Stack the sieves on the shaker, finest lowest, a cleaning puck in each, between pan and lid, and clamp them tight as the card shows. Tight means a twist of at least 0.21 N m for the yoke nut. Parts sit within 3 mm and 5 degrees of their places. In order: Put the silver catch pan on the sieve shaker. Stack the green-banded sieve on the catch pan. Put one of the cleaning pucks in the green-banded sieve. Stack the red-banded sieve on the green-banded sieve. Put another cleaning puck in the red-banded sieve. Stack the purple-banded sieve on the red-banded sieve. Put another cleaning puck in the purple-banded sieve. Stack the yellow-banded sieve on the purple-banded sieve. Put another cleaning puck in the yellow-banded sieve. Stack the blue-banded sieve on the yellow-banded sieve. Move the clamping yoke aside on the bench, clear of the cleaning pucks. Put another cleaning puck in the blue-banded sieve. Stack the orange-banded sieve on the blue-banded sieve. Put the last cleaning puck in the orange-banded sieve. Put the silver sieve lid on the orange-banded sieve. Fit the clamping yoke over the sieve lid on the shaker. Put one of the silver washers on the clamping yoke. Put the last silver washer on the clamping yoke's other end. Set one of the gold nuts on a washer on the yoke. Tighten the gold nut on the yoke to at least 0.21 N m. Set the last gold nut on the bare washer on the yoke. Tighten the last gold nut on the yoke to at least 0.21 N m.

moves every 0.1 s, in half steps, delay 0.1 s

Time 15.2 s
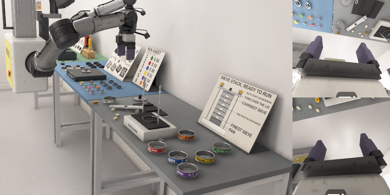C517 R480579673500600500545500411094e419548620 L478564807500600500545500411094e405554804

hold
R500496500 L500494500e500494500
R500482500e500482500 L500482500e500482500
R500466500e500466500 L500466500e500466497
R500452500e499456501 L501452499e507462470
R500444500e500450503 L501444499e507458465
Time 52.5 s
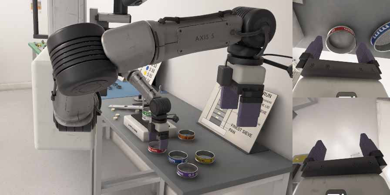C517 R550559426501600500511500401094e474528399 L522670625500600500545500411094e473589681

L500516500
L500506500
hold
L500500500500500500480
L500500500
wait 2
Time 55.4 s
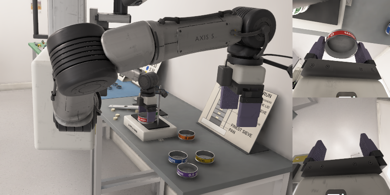C517 R550559426501600500511500401094e474528398 L507645651500600500542500409081e438581686

L473464597e427504486
L488474602e458504491
L508486602e489500497
L532498586501496501500
L549504567
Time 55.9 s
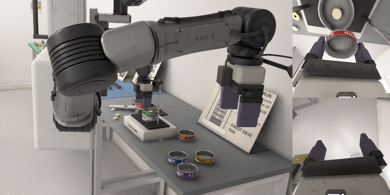C517 R550559426501600500511500401094e474528399 L504638676500600499542499409081e423581683

L552508541503496500500
L542508523501496499500
L524504510
hold
hold
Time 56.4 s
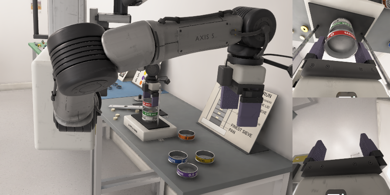C517 R550558426500600500511500401094e474528399 L514639685500600500545500411081e433580685

L501500499
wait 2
L500510500
L500522500
L500524500
L499522499
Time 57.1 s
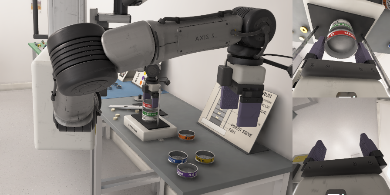C517 R550559426500600500511500401094e474528399 L514641685501600500545500411081e433580685

L500518500
L500516500
L500510500
hold
hold
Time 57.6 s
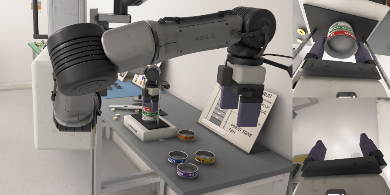C517 R550558426501600500511500401094e474528399 L514646684501600500545500411081e434580685

L500500500
hold
hold
hold
L500500500500500500514
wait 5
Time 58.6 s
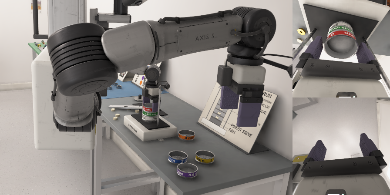C517 R550559426501600500511500401094e474528399 L514646684501600500545500411094e434580685

L500496500
L500482500
L497470500
L497466500
L487470496499498501460
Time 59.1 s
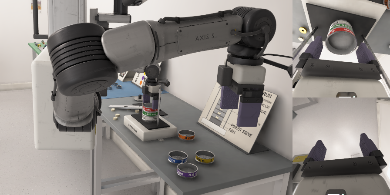C517 R550558426501600500511500401094e474528399 L514642684500600500545500411094e433580685

L470474490499498501460
L449480486500496500460
L428488487500492500500
L414498495500488500460
L409508517500486500465e415502471
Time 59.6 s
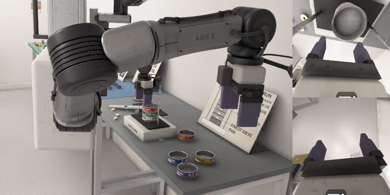C517 R550558426501600500511500401094e474528399 L501636682500600500549500413073e422580683

L411520541499486501500e420504470
L418530559499484501500e432504471
L429536568500484500500e448504476
L439544572500482500500
L443550573501482501500
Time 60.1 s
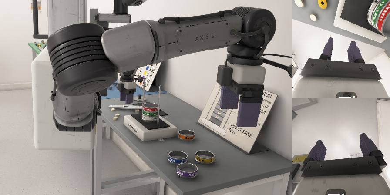C517 R550558426501600500511500401094e474528399 L480643695500600500560499420042e403580676

L450558575501482501500
L459562572500482500500
L469566565500484500500e516512507
L476560552503486500500e521518510
L486546537503488500500
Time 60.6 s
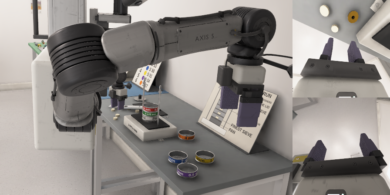C517 R550559426500600500511500401094e474528399 L469659713500600499572500431042e403581676

L493530521
L499514510500498500500
hold
L500500500
hold
L500504500
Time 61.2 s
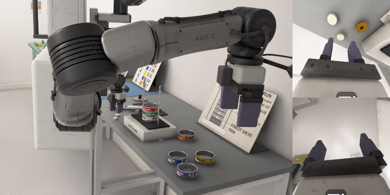C517 R550559426500600500511500401094e474527398 L467664717500600500575500434042e405583677

L499514499
L497528500500498500500
L497540500
L500544500500500500477
L500538500
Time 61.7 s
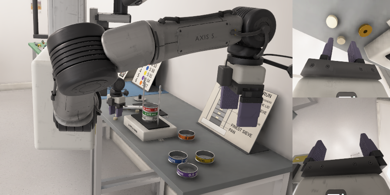C517 R550559426500600500511500401094e474527399 L467671717500600500576500435042e408583678

L500526500
hold
hold
hold
hold
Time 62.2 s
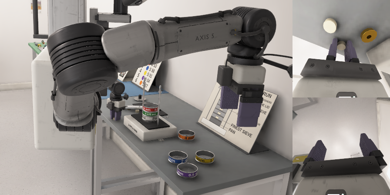C517 R550558426501600500511500401094e474527399 L467676717500600500576500434023e411584679

hold
L500500500500500500494
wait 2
L500486500
L501466499
L506442489500502500500e466496486
L514426475500504500500e466494486
L526422455500508500500e470490487
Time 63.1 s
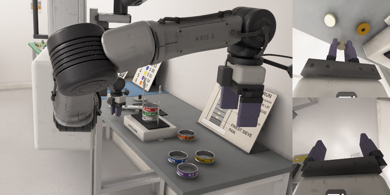C517 R550559426501600500511500401094e474528399 L468667716500600500575500434023e407583678

L536424439500512500500e479490490
L541432428499514501500e490490496
L547438425499514501500e500496500
L551442424500516500500
L557444424499516499500
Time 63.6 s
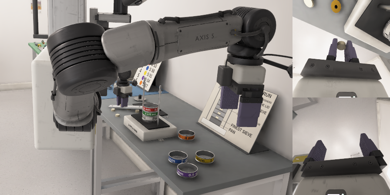C517 R550558426500600500511500401094e474527398 L478648699500600501567501426023e402581676

L561450425497516500500
L570454431499518501500
L579462447500518500500
L588470464500518500500
L589484490500518500500
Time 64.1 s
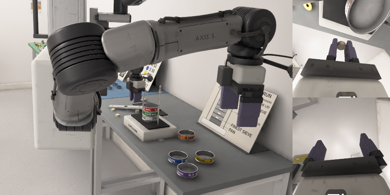C517 R550559426500600500511500401094e474527398 L496636682500600500555501416023e412580680

L585498512499516499500
L566510519499512499500
L547518516500508500500
L524530510
L508540503
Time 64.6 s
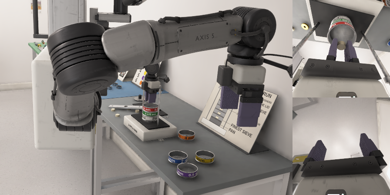C517 R550558426500600500511500401094e474527399 L513638684500600500545500411023e432579685

L500542500
L497536500
L500522500
hold
hold
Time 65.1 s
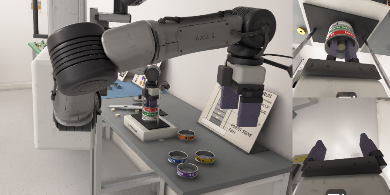C517 R550558426500600500511500401094e474527398 L514646684500600500545500411023e434580685

hold
L500500500500500500514
L500500500500500500508
hold
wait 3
L500492500
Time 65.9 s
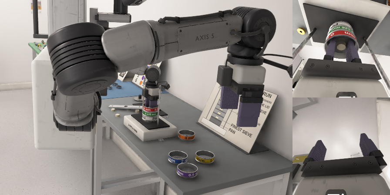C517 R550559426501600500511500401094e474527398 L514646684500600500545500411031e435580685

L500478500
L497466500
L496464499500502500500
L487468490500506500540e482504496
L470474476500512500540e466504494
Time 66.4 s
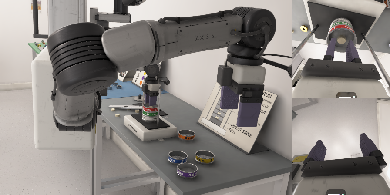C517 R550559426501600500511500401094e474527398 L513639684500600500544500410031e433579685

L455480463500518500540e453504490
L448486453500524500540e449500488
L459494433500528500540e463502491
L481502412500530500540e493500499
L505508400499530501500e525500506
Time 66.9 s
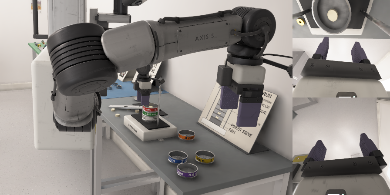C517 R550559426500600500511500401094e474528399 L502635671500600500525500403068e422580683

L522510397499528501500e557500512
L534512398500524500500
L541516400500524500500
L546516401499524501500
L547518403499524501500
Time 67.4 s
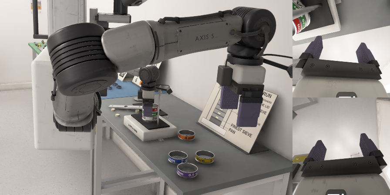C517 R550559426500600500511500401094e474528399 L510639644500600501501501400094e438580686

L550520405499522499500
L551522407499522499500e622504484
L553524408500522500500
L556524408500524500500
L554526410500522500500
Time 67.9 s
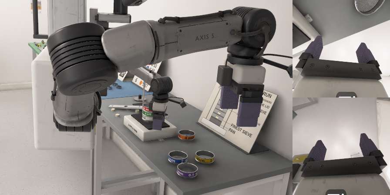C517 R550558426500600500511500401094e474527399 L523644620500600501481501402094e469582682

L554526410499522499500
L556528411499522499500
L556530411500522500500e601518437
L554532413500522500500e594516433
L556532414499522499500e585520427
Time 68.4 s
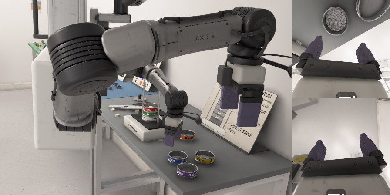C517 R550558426500600500511500401094e474527399 L537652596500600501461501408094e498587668

L551534418499520499500e572522431
L548532424500518500500
L540526438500514500500
L530518453499512499500
L517512475
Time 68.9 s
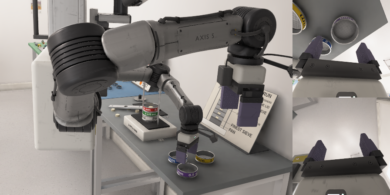C517 R550558426500600500511500401094e474528399 L550660576500600500447500415094e517592650

L506506492500502500500
hold
hold
L500512500
L499526501
L497540500
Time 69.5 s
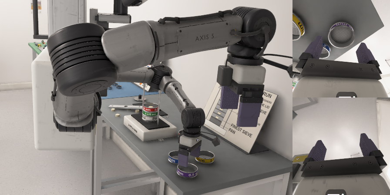C517 R550558426501600500511500401094e474528399 L551662574500600500445500416094e519594646

L497546500
L499542499
L500532500
L501518501
hold
